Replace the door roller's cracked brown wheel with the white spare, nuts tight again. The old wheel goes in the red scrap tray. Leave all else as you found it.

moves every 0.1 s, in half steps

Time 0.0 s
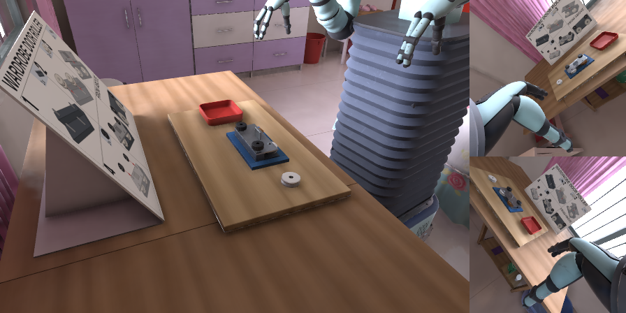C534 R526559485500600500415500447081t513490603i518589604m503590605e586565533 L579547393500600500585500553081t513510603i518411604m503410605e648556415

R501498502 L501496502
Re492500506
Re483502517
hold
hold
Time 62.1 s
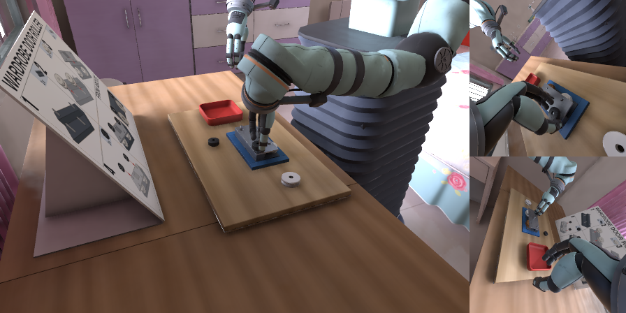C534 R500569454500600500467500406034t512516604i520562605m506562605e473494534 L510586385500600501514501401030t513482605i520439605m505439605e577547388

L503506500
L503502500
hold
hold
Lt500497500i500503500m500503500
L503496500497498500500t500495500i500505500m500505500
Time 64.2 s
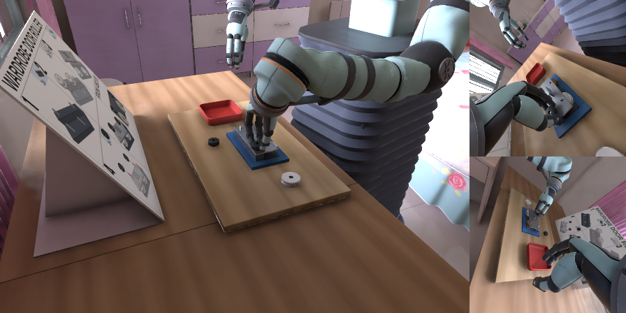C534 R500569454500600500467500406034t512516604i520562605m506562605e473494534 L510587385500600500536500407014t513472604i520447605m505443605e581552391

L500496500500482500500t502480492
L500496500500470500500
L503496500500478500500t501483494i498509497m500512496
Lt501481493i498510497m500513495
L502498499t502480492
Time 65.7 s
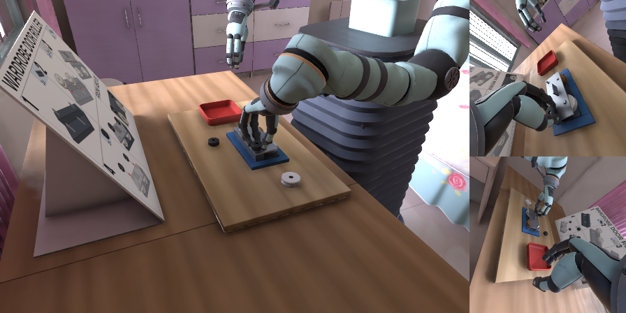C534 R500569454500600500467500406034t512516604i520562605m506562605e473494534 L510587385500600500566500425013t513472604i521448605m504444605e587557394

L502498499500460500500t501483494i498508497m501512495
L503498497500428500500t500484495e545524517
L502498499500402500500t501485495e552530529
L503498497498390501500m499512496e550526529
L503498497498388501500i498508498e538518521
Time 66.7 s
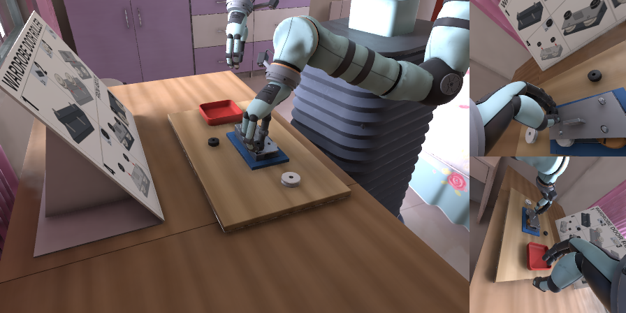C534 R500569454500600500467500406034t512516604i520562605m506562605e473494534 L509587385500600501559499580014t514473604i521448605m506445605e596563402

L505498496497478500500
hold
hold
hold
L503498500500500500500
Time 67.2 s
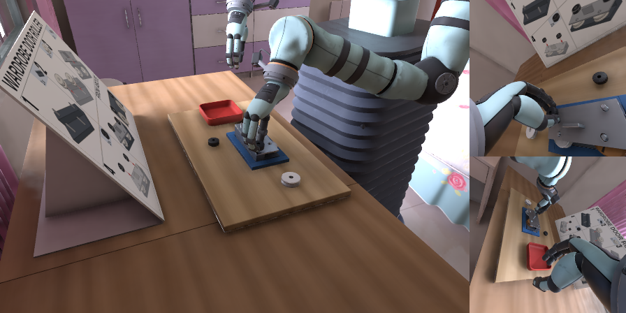C534 R500569454500600500467500406034t512516604i520562605m506562605e473494534 L509587385500600500556500583014t514474605i521449605m506445605e594563403

hold
hold
L505496496
Lt499486495i498505498m500508497
L505498496t500494498i499502499m500503499
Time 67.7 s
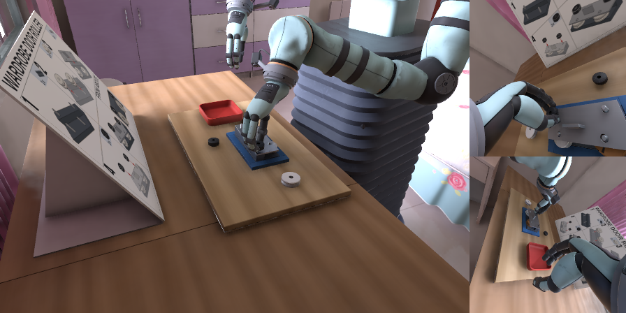C534 R500569454500600500467500406034t512516604i520562605m506562605e473494534 L509587386500600500555500583015t514474605i521448605m506445606e594563403

L506498495t500501500i500499500m500499500e500494484
Le501492479
L505498496t500501500i500499500m500498500
Lt499500500i500498500m500497500e499496486
Lt498503500i500495500m500495500
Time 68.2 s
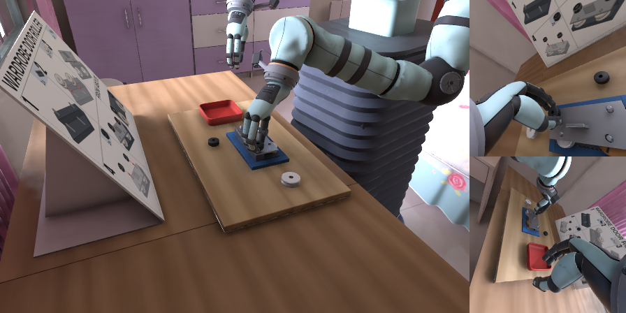C534 R500569454500600500467500406034t512516604i520562605m506562605e473494534 L509587385500600500555500583022t516479605i521445605m506442606e595562400

Lt497505499i500493500m500495500
Lt497505499i499495500m500498500
Lt498503499
Lt499500500
Lt500499500
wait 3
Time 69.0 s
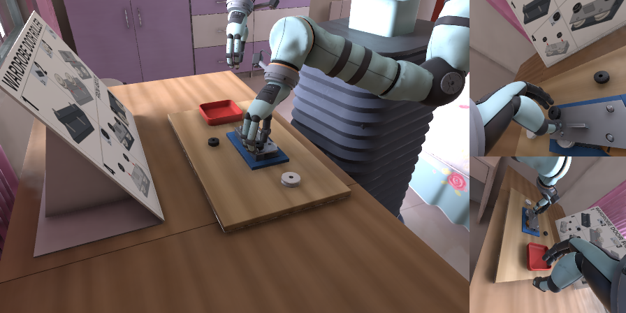C534 R500569454500600500467500406034t512516604i520562605m506562605e473494534 L509587385500600500556500583030t512482604i520440605m506439606e595562399

L500498503500526500500
L499498506500556500500
L503496503500584500500
L503494500500606500500
L504496499502616499500
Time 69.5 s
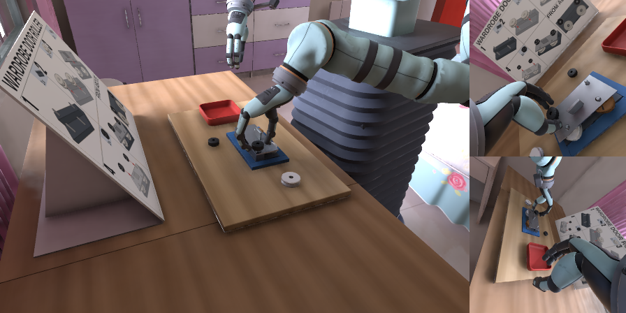C534 R500569454500600500467500406034t512516604i520562605m506562605e473494534 L509587386501600499596499527030t513482604i520440605m506439606e602555382

L504496499503618500500
L503496497503618500500
L502496496503616500500
L500494497503616500500e440462484
L500494500503614500500
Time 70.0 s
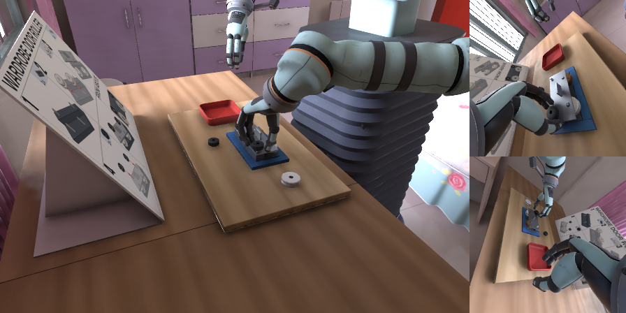C534 R500569454500600500467500406034t512516604i520562605m506562605e473494534 L509587385500600498567498426030t513482604i520440605m506439606e597538366

L498494501503602500500
L498496501503584500500
L501496502502558499500
L503496503500536500500
L503498500500518500500
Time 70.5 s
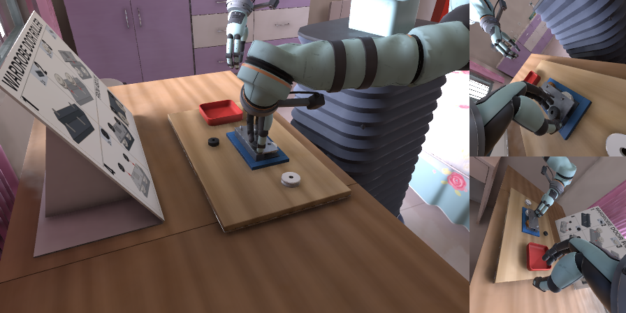C534 R500569454500600500467500406034t512516604i520562605m506562605e473494534 L509587386499600500515500401030t513482604i520440605m506439606e581533369

L503498500
hold
hold
hold
Li500499500
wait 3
Lt500496500i500504500m500506500
L503496500i500505500
Lt500496500i500505500m500506500
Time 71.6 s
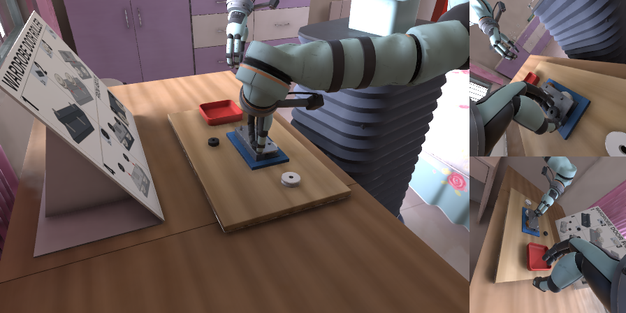C534 R500569454500600500467500406034t512516604i520562605m506562605e473494534 L509587385500600500514500401023t513479604i520443605m506444606e581533369

Lt500496500i500505500m500506500
L503496500500498500500t500496500i500505500m500506500
Lt500501500i500505500m500501499
L503498500500496500500t500497499i500502499m499503498
L503498500500492500500t501490497i499504498m499506497
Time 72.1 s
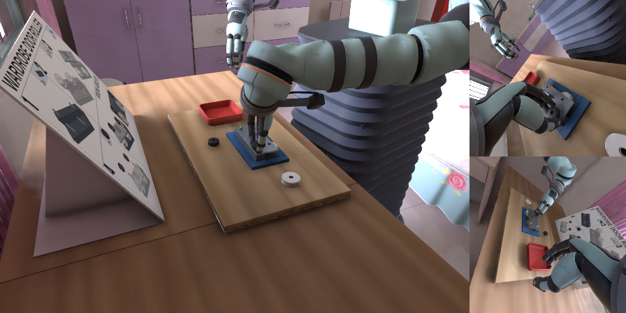C534 R500569454500600500467500406034t512516604i520562605m506562605e473494534 L509587385500600500517500401018t512478604i520447605m505447605e581533369

L503496500500478500500t502484496i499506498m499508497
L503496500500456500500t502489498i499504499m500506498
L503496500500424500500i499505499
L503496500500400500500t502488497i499506498m500507498
L503498500498388501500t502486496i499507498m500507497e575524493
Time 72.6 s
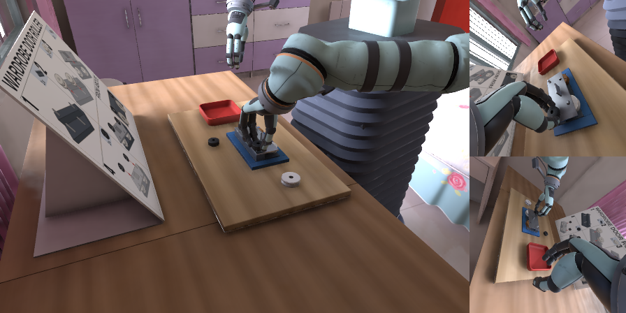C534 R500569454500600500467500406034t512516604i520562605m506562605e473494534 L509587385501600499573499432016t512476604i520447605m505447606e594536366

L504498502498384501500t502486495i499508497m500508496
L503498503501384502500e543542524
L501498504501386502500
L501496504500384503500
L503496503497384503500e479574592
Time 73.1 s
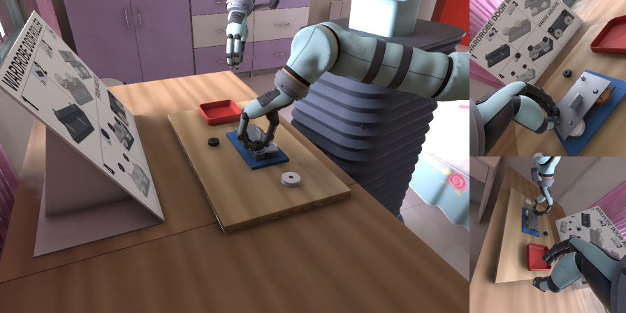C534 R500569454500600501467500406034t512516604i520562605m506562605e473494534 L509587385501600501594499533016t512476604i520447605m506448605e604549374

L501496502498384501500
L501496502498390501500
L503496503497432500500
L501496504496476498500
L501498502
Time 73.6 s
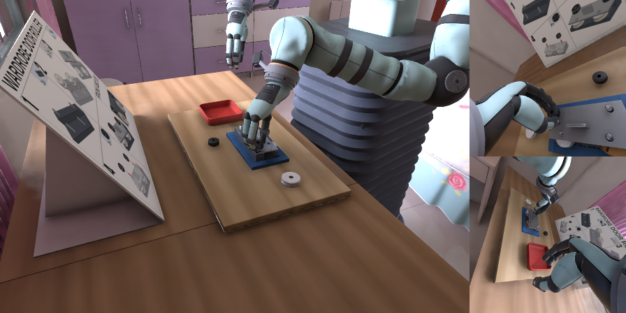C534 R500569454500600500467500406034t512516604i520562605m506562605e473494534 L509587385500600501556500583016t512476604i520447605m506448605e595561396

hold
Lt504486496m499507497
Lt503489497i499505498m499506498
Lt501496499i500502499m500502499
L501496502498506501500t499500500i500499500m501500500
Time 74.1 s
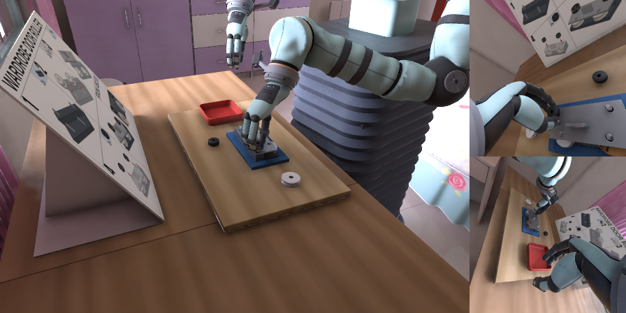C534 R500569454500600500467500406034t512516604i520562605m506562605e473494534 L509587385500600500557500582017t512476604i521446605m506447605e595561396

L501494502498526501500t499501500i500499500m501499500
L501494502500550500500t500502500i500498500m500498500e528476436
L501496502502580499500t500502500i500498500m500498500
L503496500502606499500t500505500i500495500m500494499
L503496500503616500500t500503500m500494499
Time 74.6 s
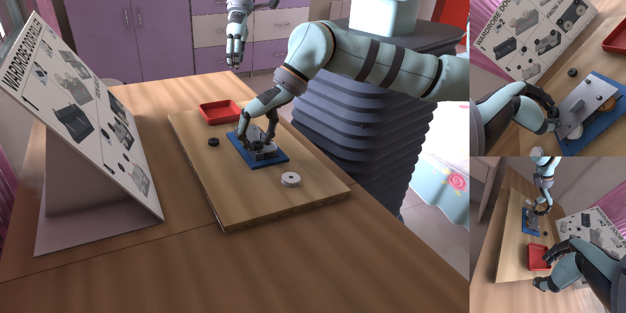C534 R500569454500600500467500406034t512516604i520562605m506562605e473494534 L509587386501600499596499526026t512480604i521442605m506442605e603552378

L503496500503616500500
L503496497503616500500i499499500m499498500
L502494496503616500500m499500501e464446465
L499494496503616500500t501501501
L500494500503614500500
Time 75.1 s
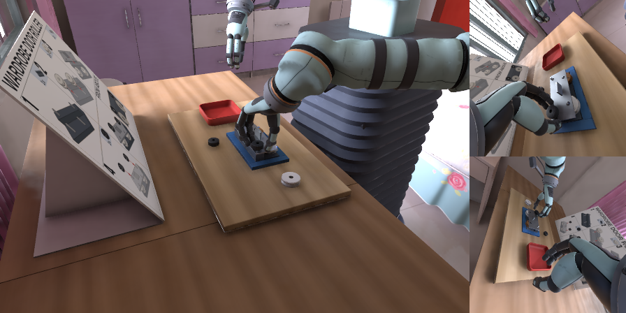C534 R500569454500600500467500406034t512516604i520562605m506562605e473494534 L509587385500600499567499426030t512482604i520440605m505439605e597535364

L500494503503600500500
L500496503503582500500
L500496503502560499500
L500496503500538500500
L501498502500518500500
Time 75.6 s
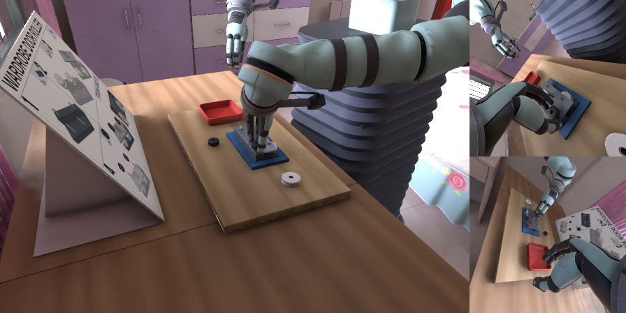C534 R500569454500600500467500406034t512516604i520562605m506562605e473494534 L509587385499600501515501401030t513482605i520440605m505439605e581531368

hold
hold
hold
L503496503499500498500t500493500i500504501m500505500
hold
L503496500499498498500t500494500i500505500m500506500
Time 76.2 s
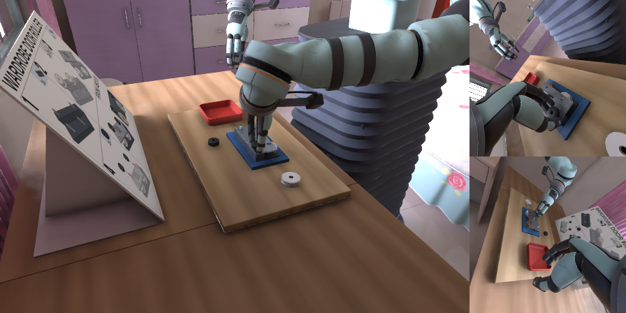C534 R500569454500600500467500406034t512516604i520562605m506562605e473494534 L509587385500600500514500401022t513478605i520443606m505443606e580531368

Lt500499500i500507500m500506500
Li500507500m500506500
L501498502498498501500t500497499i500502499m500501499
L503498500498496501500t501490497i500502498m500502498
L503498500500494500500t501483495i499504498m500504497
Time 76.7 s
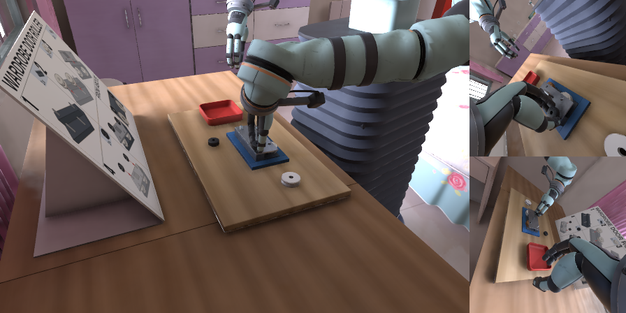C534 R500569454500600500467500406034t512516604i520562605m506562605e473494534 L509587385501600499517499401018t513476605i520447605m505446605e581531368

L501496502501478502500t502480494i499507498m500508497
L501496502501456502500t501482495i499508498
L503496500500424500500t501488497i499505499m500506498
L503496500500398500500
L503498500500388500500i498506498m499507497e574518489
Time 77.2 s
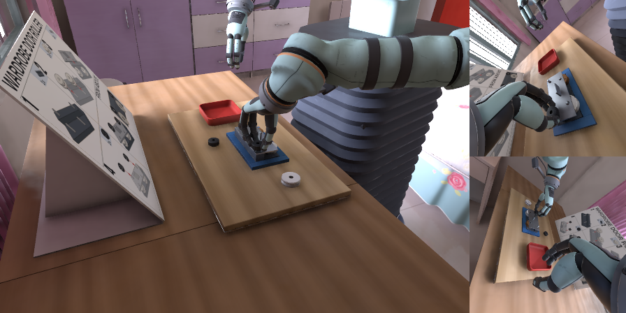C534 R500569454500600500467500406034t512516604i520562605m506562605e473494534 L509587385502600499574498432016t512475605i520447605m506445605e594534364

L501498502500386500500t502486496i499507498m499508497
L501498502500386503500t502484495m499509497e541538518
L501498502500386503500i499508498
L501498502498384501500
L500498500498384501500
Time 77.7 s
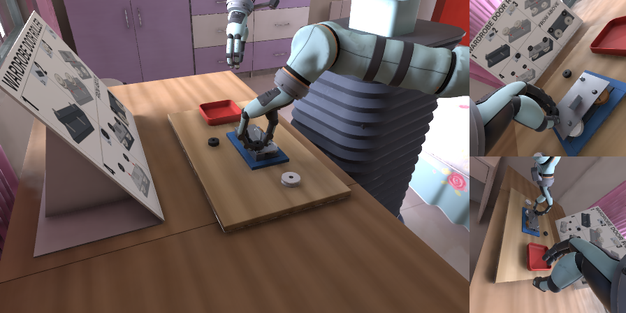C534 R500569454500600500467500406034t512516604i520562605m506562605e473494534 L509587386501600502594499534016t512475605i520447606m505446605e603545371

L502498499498384501500
L502498499497390500500
L503498500496432498500
L503498500496476498500
Lt502486496i498506498m500507497
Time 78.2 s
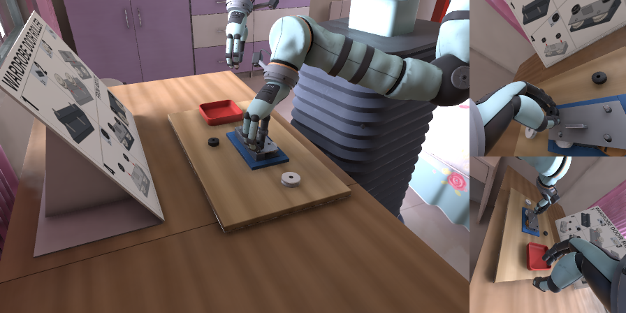C534 R500569454500600500467500406034t512516604i520562605m506562605e473494534 L509587386500600501556499583016t513475605i520448605m505446605e595558391

L504496499t502488496i499504498m500506497
Lt502487496i499505498
Lt501490497i499505498m500505498
L503498497t500496500i499502500m500502500
L503496497497506500500t500501500i500500501m500499500
L503496497497526500500t500501500i500499500
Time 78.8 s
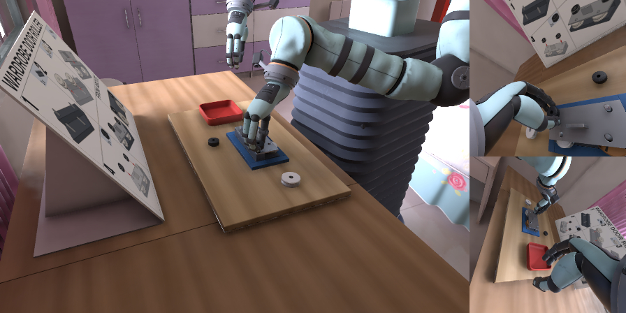C534 R500569454500600500467500406034t512516604i520562605m506562605e473494534 L509587385500600500557500582018t513477605i520446606m505446606e595558390

L502496499500552500500t500501500i500498500m500498500
L502496499502582499500t499501499i500497499m500497500
L504498499502606499500t499504499i500494500m500494500
L504496499503616500500t499505499i500494500
L503496500503618500500t500504500i500496500m500497500
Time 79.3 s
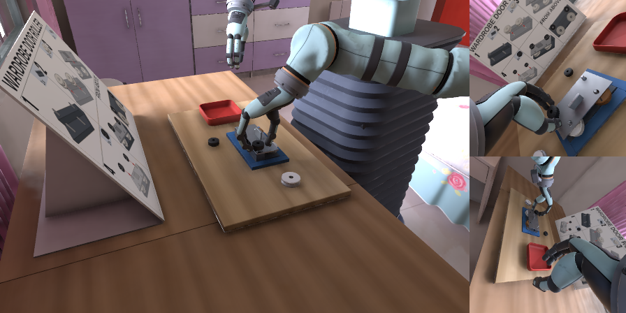C534 R500569454500600500467500406034t512516604i520562605m506562605e473494534 L509587385501600499599499516028t513481604i520441606m505440605e603544370

L502496499503618500500t500501500
L500494497503616500500
L499494498503616500500e445472496
L500494500503614500500
L500494503504602502500
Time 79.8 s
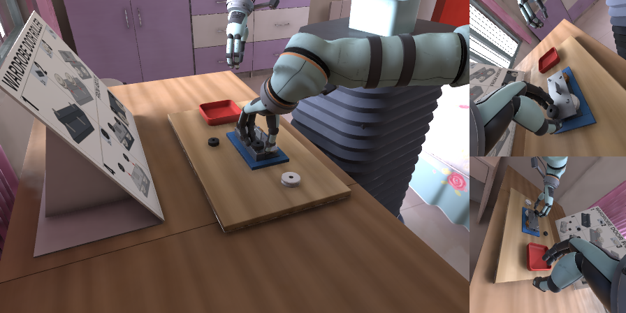C534 R500569454500600500467500406034t512516604i520562605m506562605e473494534 L509587385500600498559499420031t513482604i520439605m505439605e593532363

L500496503503584500500
L501496504502560499500
L501496504500536500500
L501496502500518500500
hold
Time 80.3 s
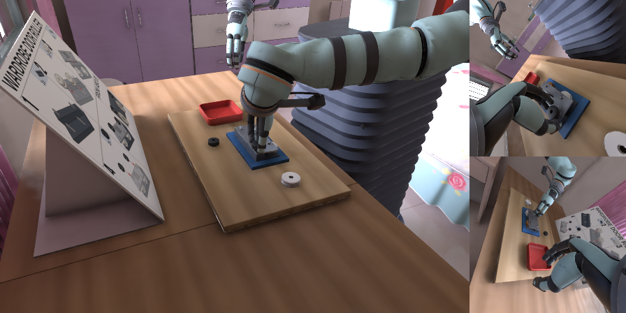C534 R500569454500600500467500406034t512516604i520562605m506562605e473494534 L509587385499600500514500401030t513482604i520439605m505439605e581529367

hold
hold
L501498504t500495500i500505500m500505500
L501498504499498498500
Li500505500m500505500
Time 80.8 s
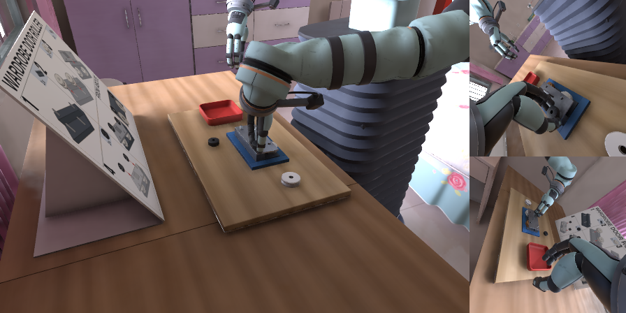C534 R500569454500600500467500406034t512516604i520562605m506562605e473494534 L509587385500600500514500401023t513478604i520443605m505443605e580529367

L501496502t500496500i500505500m500505500
Lt500501500i500505500m500505500
L501496502500498500500i500505500m500505500
Lt500497499i499502499m500501499
L503496500500494500500t501489498i499503499m500503498
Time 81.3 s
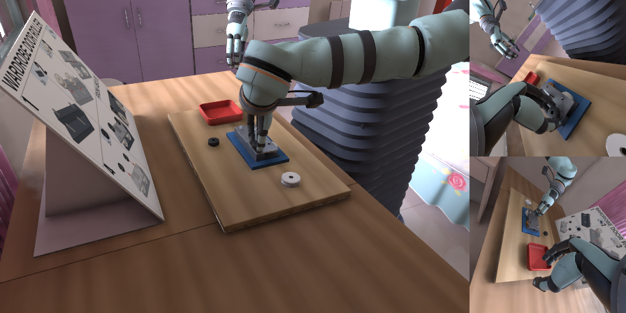C534 R500569454500600500467500406034t512516604i520562605m506562605e473494534 L509587385501600500516500401019t513479604i520447606m505447606e580529367

L503496500500476500500t501483496i499506498m500506497
L503496500500454500500t501483495i499507497m500507497
L504498499498424501500t502484495i499509497m500509496
L503498500498398501500t502486496i499507498m499508497
L503496500501388502500t502485496i498508498m499509497
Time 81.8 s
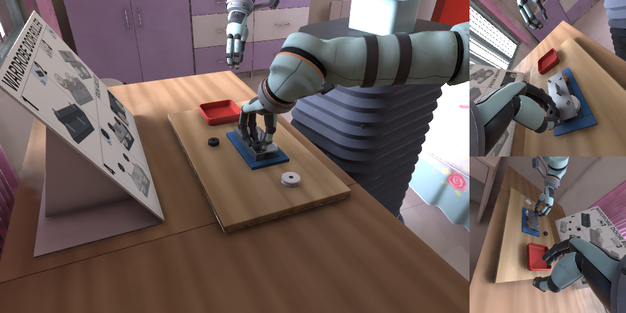C534 R500569454500600500467500406034t512516604i520562605m506562605e473494534 L509587385502600499574498432016t512476604i521448605m505447605e594531362

L503498500501386502500e557516494
L503498503500386503500m500509496
L503498503500386503500
L501498502500384503500
L501498502498382501500
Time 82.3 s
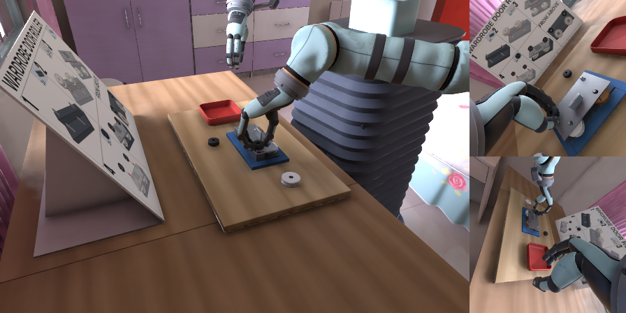C534 R500569454500600500467500406034t512516604i520562605m506562605e473494534 L509587385501600501594499534016t512476604i520448605m506447605e602542368

L501498502498382501500t504484495
L501496502497392500500
L501496502497432500500
L503498503
L504498502497496500500
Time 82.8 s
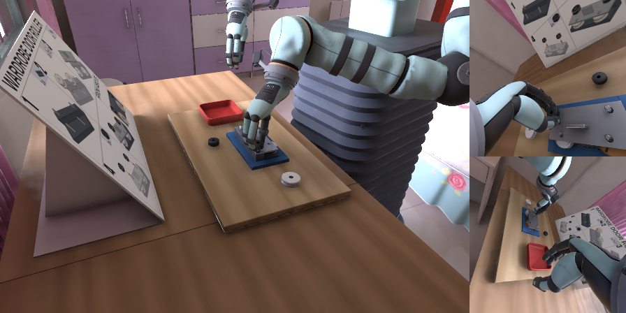C534 R500569454500600500467500406034t512516604i520562605m506562605e473494534 L509587385499600501556499583016t513476604i520448605m506447605e595556387

hold
L503498500499500498500t502487496i499507498m499508497
Lt501492498i500504499m499505499
L503496500499500498500t500497499i500501499m500502499
L502496499499506498500t500501500i500499500m501500500
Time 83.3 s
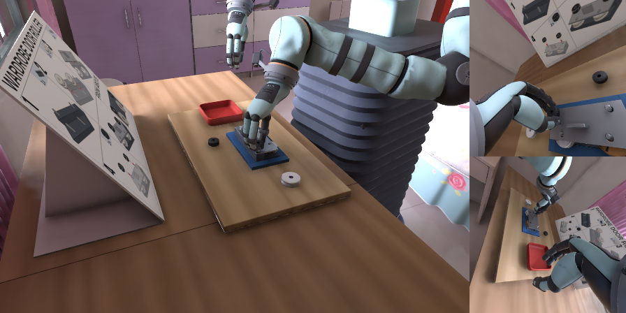C534 R500569454500600500467500406034t512516604i520562605m506562605e473494534 L509587385501600500556500583018t513477604i520447605m505446606e594556387

L502496499497526500500t500501500i499499500m501499500
L503496500498550501500t500501500i499498500m500498500
L503496500500580500500t500502500i500498500m500497500
L503496500502606499500t500505500i500493500m500494500
L503496500502616499500t500504500
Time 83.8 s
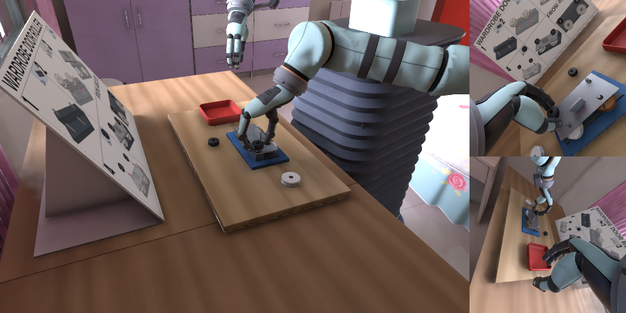C534 R500569454500600500467500406034t512516604i520562605m506562605e473494534 L509587385501600498596499527027t513481605i520441606m506442606e601545371

L503496500503618500500
L502494499503618500500i500499500
L502494496503616500500e467446473
L499494496503614500500
L497494500504614502500
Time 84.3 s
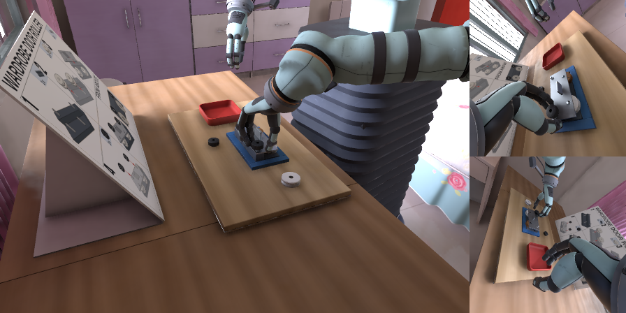C534 R500569454500600500467500406034t512516604i520562605m506562605e473494534 L509587385500600498568498426031t513482604i520439606m506439606e596529360

L500494503504602502500t499500500
L500494503503584500500
L500496503502558499500
L501496504500536500500
L503496503499518498500
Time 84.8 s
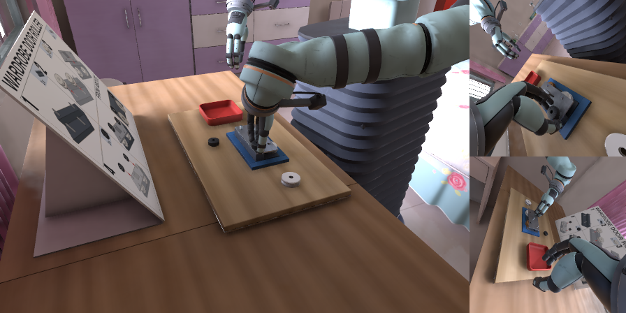C534 R500569454500600500467500406034t512516604i520562605m506562605e473494534 L509587385499600500515501401031t512483604i520439606m506439606e582528365

L503498500499506498500
hold
hold
L501496502t500497500i500504500m499504500
L501496502500498497500t500495500i500506500m499506500
Lt500495500i500506500m500506500
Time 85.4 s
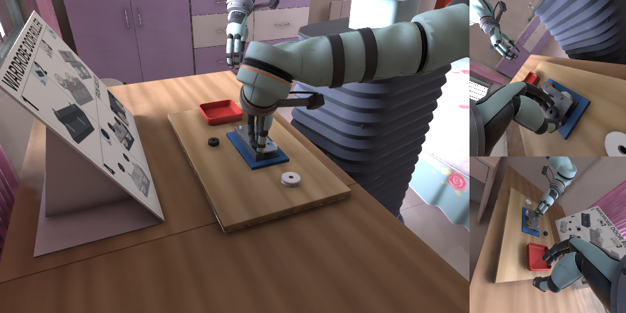C534 R500569454500600500467500406034t512516604i520562605m506562605e473494534 L509587385500600500515500401023t513479605i520443606m505444606e580527366

Lt500495500i500506500m500506500
Lt500496500i500506500m500506500
L503496500498498501500t500501500i500503499m500502499
Lt501494498i500504498m500504497
L503496500500494500500t501487496i499506498m500506497
